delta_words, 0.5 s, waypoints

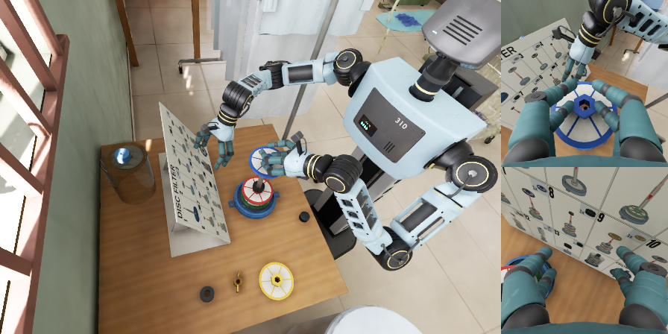R -40 697 530, -31 90 -31, -70 0 72, 89, tips 19 -53 131, 19 52 131, -19 53 131, -19 -52 131. L 129 567 447, -64 51 57, 67 0 75, 19, tips 19 18 131, 19 -18 131, -19 -22 132, -19 22 132. Base. Camera 848, 11 81 57, 99 -13 0

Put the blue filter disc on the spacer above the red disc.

R right 1 open 1t500500500i500500500m500500500r500500500 L left 4 down 3 away 5 cw 1 open 1t500500500i500500500m500524490r500476490 B500500500
